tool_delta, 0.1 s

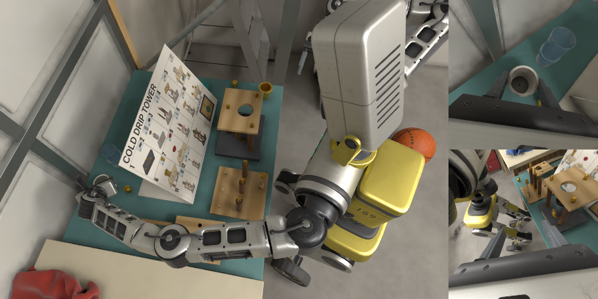R 255 712 628, -30 61 -73, -92 1 39, 76. L -466 900 337, -30 74 60, 90 0 44, 59. Base. Camera 971, -4 89 45, 100 5 0

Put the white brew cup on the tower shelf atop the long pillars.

L503500497500500500490 B500500500
